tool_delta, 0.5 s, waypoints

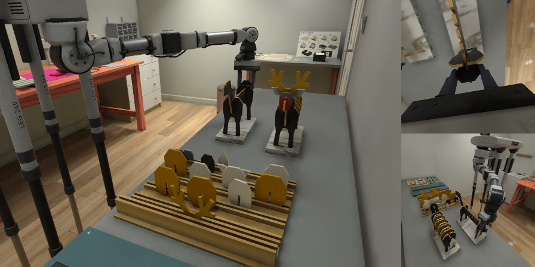R 205 319 1228, -1 100 -7, -93 1 37, 48. Base. Camera 493, -1 41 91, 100 2 0

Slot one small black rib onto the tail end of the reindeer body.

R500501508500497500490 B500500500
